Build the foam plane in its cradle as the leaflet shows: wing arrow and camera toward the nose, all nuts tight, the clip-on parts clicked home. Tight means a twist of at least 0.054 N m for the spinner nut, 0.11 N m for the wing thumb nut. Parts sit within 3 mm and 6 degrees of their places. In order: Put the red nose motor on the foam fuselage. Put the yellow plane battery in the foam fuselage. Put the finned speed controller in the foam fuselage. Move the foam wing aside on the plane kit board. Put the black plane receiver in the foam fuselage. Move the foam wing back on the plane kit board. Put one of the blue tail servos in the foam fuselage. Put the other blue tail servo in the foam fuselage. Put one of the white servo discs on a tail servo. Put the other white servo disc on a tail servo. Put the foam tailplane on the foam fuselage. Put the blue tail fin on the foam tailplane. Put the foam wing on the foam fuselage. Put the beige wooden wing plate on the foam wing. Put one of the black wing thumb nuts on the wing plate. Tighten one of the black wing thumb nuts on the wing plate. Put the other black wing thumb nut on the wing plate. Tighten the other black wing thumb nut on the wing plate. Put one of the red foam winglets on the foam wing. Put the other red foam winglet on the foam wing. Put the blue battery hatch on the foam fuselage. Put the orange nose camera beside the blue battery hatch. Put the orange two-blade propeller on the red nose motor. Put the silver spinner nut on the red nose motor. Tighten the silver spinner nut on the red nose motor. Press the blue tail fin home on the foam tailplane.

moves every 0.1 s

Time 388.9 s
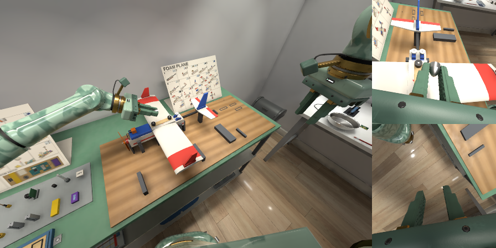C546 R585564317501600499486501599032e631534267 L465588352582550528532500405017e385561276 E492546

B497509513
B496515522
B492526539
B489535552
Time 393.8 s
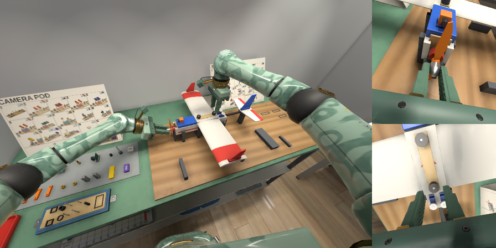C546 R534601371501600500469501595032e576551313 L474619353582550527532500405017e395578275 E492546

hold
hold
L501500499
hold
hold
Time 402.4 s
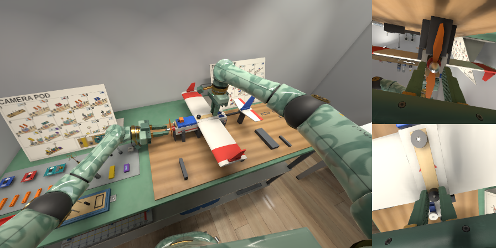C546 R534608371500600500469500595018e576555313 L473618352593520531468504595029e408598265 E492546

L500500500460492487500
L500499500471494491500
L501500500483496495500
hold
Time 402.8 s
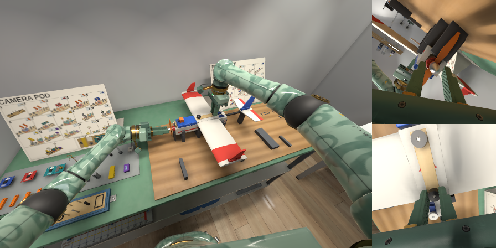C546 R534608371500600500469500595018e576555313 L473618352593520531463542583029e405596266 E492546

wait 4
L500500500
hold
hold
L500500500498499499500
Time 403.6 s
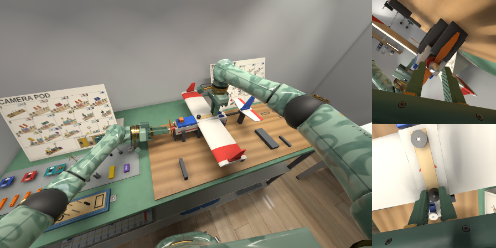C546 R534608371500600500469500595018e576555313 L473618352593520531463542583029e405596266 E492546

L501500500486497495500
L502501500474495492500
L503501501468494490500
L503502500469493490500
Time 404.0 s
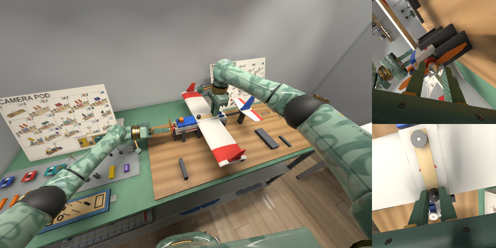C546 R534608371500600500469500595018e576555313 L474618353593520531465573559029e405595267 E492546

L502501500481496494500
L501500500493499498500
hold
hold
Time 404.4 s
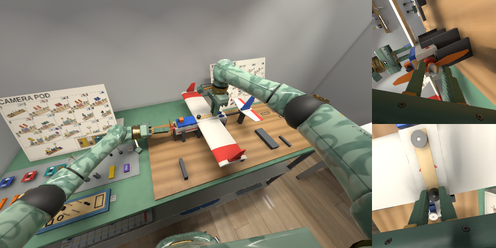C546 R534608371500600500469500595018e576555313 L474618353593520530466580549029e404594268 E492546

L500500499500500500487
hold
hold
L500500500500500501497
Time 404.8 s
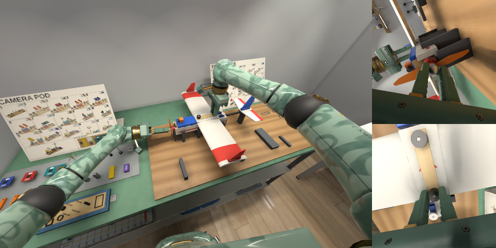C546 R534608371500600500469500595018e576555313 L474618353593520530466581549017e404594268 E492546

hold
hold
L500500500502500501500
L500500500511502503500
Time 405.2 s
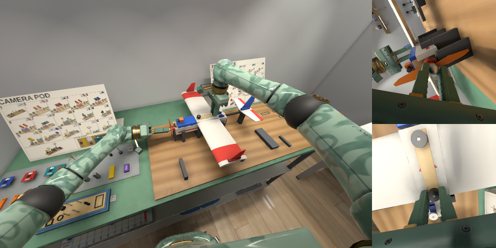C546 R534608371500600500469500595018e576555313 L474618353593521531465578551017e404594268 E492546

L500500500523505507500
L500500500537508512500
L501500501547510516500
L501500500552511517500
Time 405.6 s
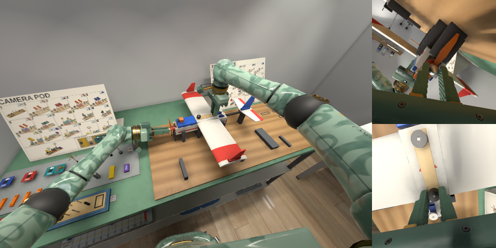C546 R534608371500600500469500595018e576555313 L474618353593521531464531588017e407596266 E492546

L501499500553512517500
L501499500554512517500
L501499500554512517500
L501500500553512517500
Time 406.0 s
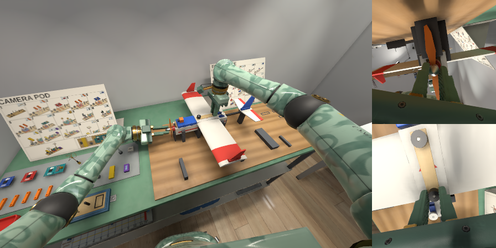C546 R534608371500600500469500595018e576555313 L474618353593521531482451585017e411600265 E492546

L501500500553512518500
L501500500554512518500
L501500500554512517500
L501500500553512517500
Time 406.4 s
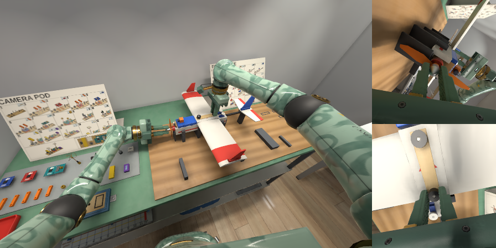C546 R534608371500600500469500595018e576555313 L474618353593520531512404525017e416602264 E492546

L500500500553512518500
L500500500553512518500
L500500500553512518500
L500500500553511518500
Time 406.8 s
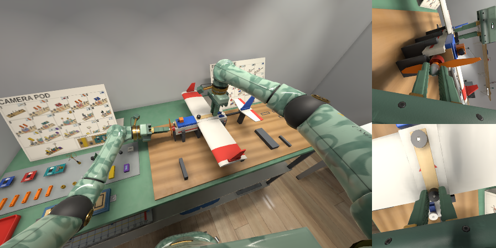C546 R534608371500600500469500595018e576555313 L474618353593521530534421448017e420604264 E492546

L500500500553511518500
L500500500554512518500
L500501501553512518500
L500501501553512517500
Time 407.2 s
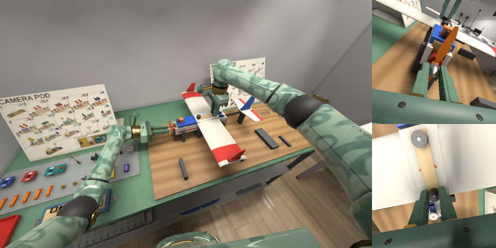C546 R534608371500600500469500595018e576555313 L474618353593521531533491406017e424605264 E492546

L500501501553511517500
L500501501554511518500
L500501500553511518500
L500500500553512518500e511501501
